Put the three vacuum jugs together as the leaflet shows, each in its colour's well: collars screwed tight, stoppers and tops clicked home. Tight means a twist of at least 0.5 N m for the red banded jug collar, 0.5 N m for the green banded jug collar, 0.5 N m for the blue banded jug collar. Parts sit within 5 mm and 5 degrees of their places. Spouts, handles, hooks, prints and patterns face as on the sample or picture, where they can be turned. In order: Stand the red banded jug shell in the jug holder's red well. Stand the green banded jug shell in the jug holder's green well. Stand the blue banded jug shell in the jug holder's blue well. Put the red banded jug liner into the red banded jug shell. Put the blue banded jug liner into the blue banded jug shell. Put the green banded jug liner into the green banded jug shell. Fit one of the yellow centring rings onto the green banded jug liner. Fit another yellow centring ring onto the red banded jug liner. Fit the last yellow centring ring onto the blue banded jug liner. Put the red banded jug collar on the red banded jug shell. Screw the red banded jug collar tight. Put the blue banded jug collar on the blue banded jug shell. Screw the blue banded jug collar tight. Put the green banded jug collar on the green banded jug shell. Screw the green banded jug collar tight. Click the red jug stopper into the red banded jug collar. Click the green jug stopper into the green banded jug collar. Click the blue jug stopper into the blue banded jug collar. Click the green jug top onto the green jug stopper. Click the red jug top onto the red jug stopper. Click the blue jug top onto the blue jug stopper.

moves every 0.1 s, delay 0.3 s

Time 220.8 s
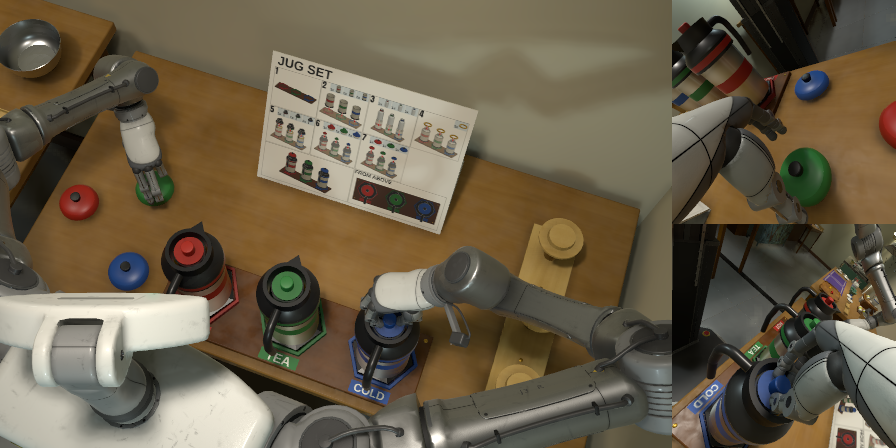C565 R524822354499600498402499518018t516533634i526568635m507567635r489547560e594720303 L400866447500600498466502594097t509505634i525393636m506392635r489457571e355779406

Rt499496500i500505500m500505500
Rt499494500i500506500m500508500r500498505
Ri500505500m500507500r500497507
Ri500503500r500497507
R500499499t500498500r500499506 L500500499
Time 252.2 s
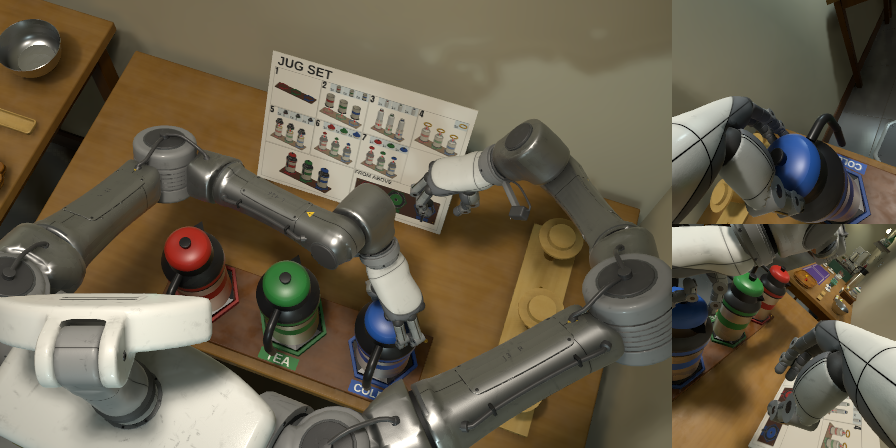C565 R547807399500600500402500518035t514525634i526576635m507576635r489544571e587719323 L523822354499600500443500582074t511494634i526404635m506404635r489454560e430781406

Li500499500m501500500
Lt499504499i500496500m500496499
Lt499507500i499492501m500492500r500502505
Lt499508500i499491500m500489500r500501506
Lt499506500i499493500r500501506
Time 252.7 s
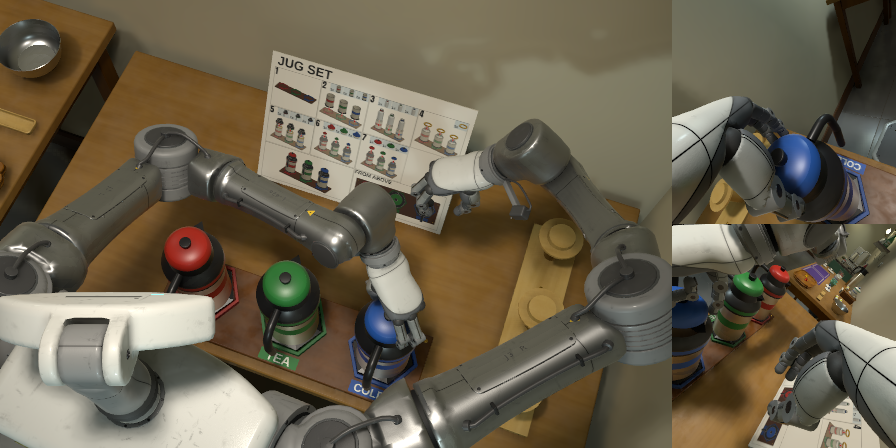C565 R547807399500600500402500518035t514525634i526576635m507576635r489544571e587718323 L522821354498600500443499582079t511496633i526401635m506401635r489454560e430781406

Li500498500m500497500r500501506
L499495499t500500501m500501500
L499487499i500502500r500501503
L498475499t500499500i500502500m500502500
L498463499m500502501
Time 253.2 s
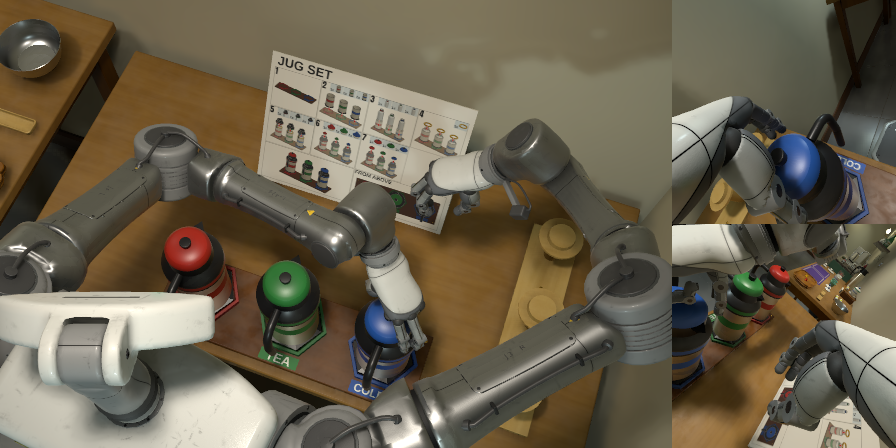C565 R547807399500600500402500518035t514525634i526576635m507576635r489544571e587718323 L522821354498600500443499582099t509505633i525391635m506390635r489456569e430780406

L498456500
L499454500
L499460499
L498471499
L498483499
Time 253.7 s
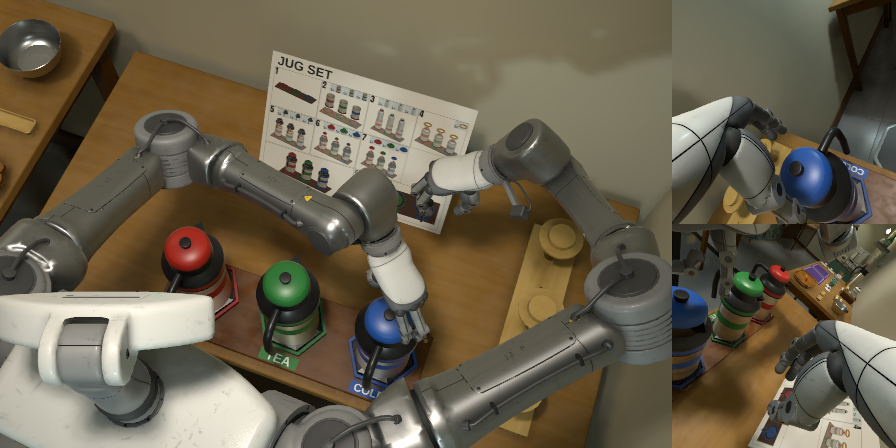C565 R547807399500600500402500518035t514525634i526576635m507576635r489544571e587718323 L522804354499600500443499582095t510504633i525393636m506393636r489457571e433770410

hold
hold
hold
hold
Rt499497500i500503500m500503500
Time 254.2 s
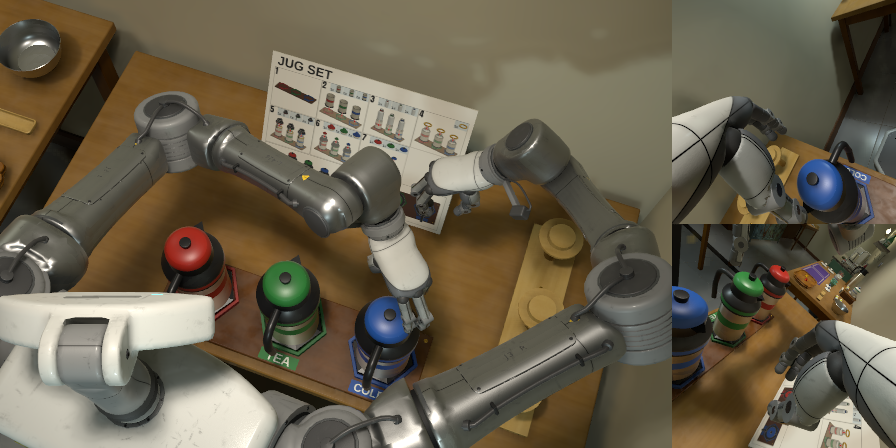C565 R547807399500600500402500518035t514525634i526576635m507576635r489544571e587719323 L522794354498600500443499582095t510504633i525393636m506393636r489457571e435765411

Rt499494500i500507500m500506500
Rt498491500i500509500m500509500
Rt498490500i500510500m500510500
Rt498489500i500510500m500511500
Rt498489500i500511500m500511500
Rt498490500i500510500m500510500
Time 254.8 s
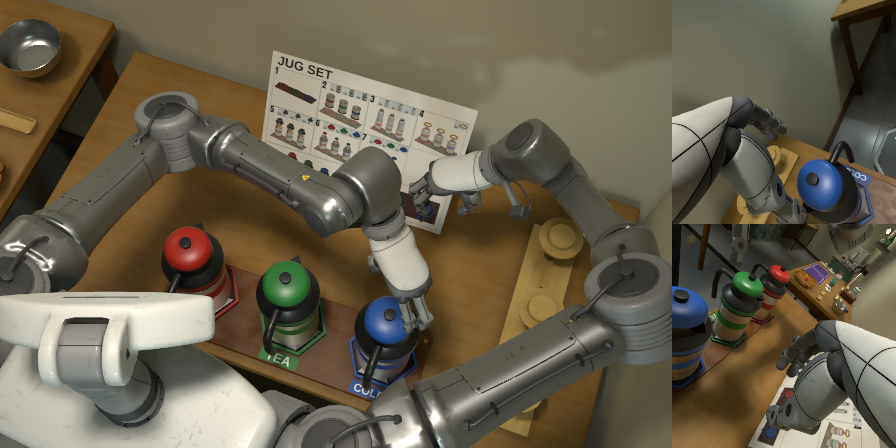C565 R547807399500600500402500518053t513516634i526586635m507586635r489544571e587718323 L522794354498600500443499582095t510504633i525393636m506393636r489457571e435766411

Rt499494500i500506500
hold
hold
hold
hold
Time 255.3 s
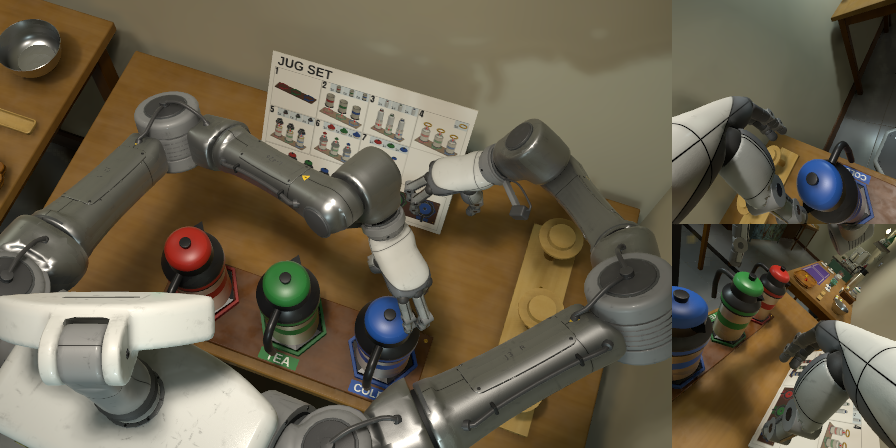C565 R547807399500600500402500518079t511503634i526598635m507599635r489544571e587718323 L522794354498600500443499582095t510504633i525393636m506393636r489457571e435766411

hold
hold
hold
R497498500
hold
R498499499
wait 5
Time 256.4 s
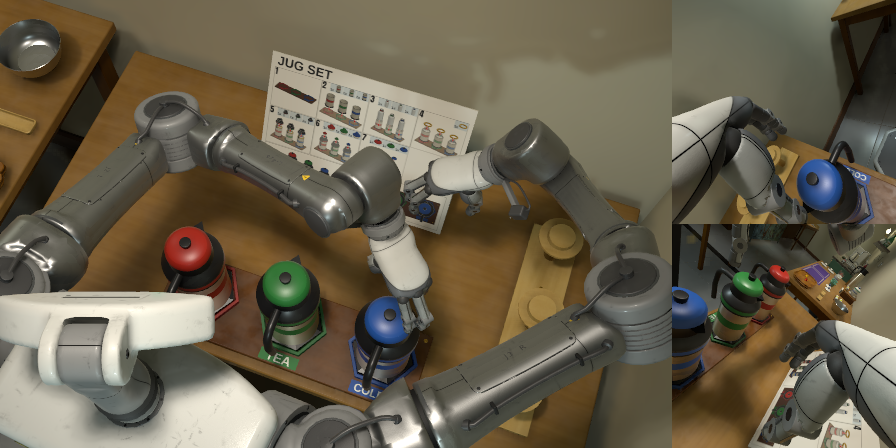C565 R547807399500600500402500518079t511503634i526598635m507599635r489544571e587718323 L522794354498600500443499582095t510504633i525393636m506393636r489457571e435766411

hold
hold
hold
hold
hold
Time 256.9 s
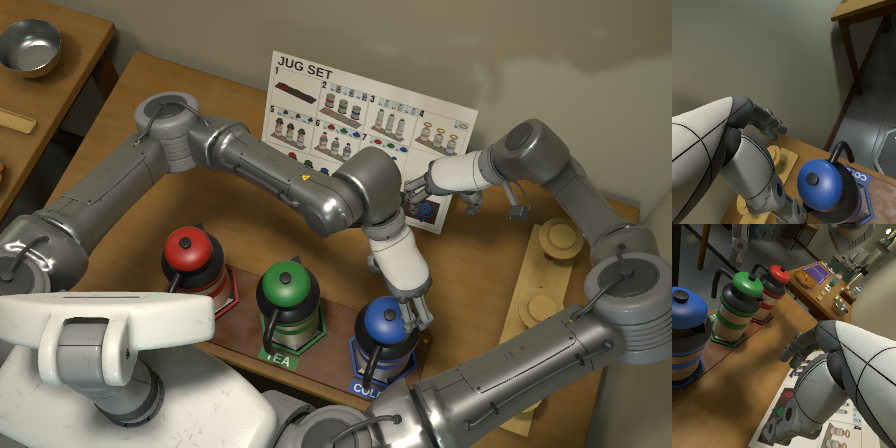C565 R547807399500600500402500518079t511503634i526598635m507599635r489544571e587718323 L522794354498600500443499582095t510504633i525393636m506393636r489457571e435766411

done
